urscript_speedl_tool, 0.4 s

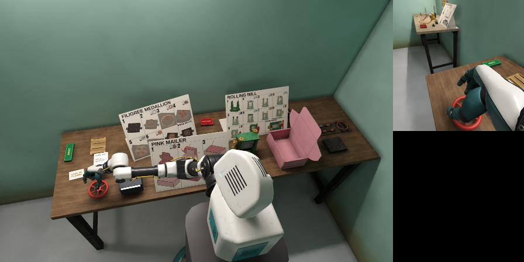R -487 1177 604, -35 82 -45, -86 -9 50, 34, tips 15 13 124, 15 80 126, 6 44 74, -10 40 66, -21 39 59. Base. Camera 1319, 3 77 63, 100 -3 0

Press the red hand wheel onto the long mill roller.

speedl(in_tool([-0.008, -0.004, -0.011, 0.00, 0.01, 0.00]), a=5)
rq_move(165)
set_thumb([0.000, 0.000, 0.000])
set_index([0.000, 0.000, 0.000])
set_middle([0.000, 0.000, 0.000])
set_ring([0.000, 0.000, 0.000])
set_little([0.000, 0.000, 0.000])
set_base([0.005, 0.002, 0.000])
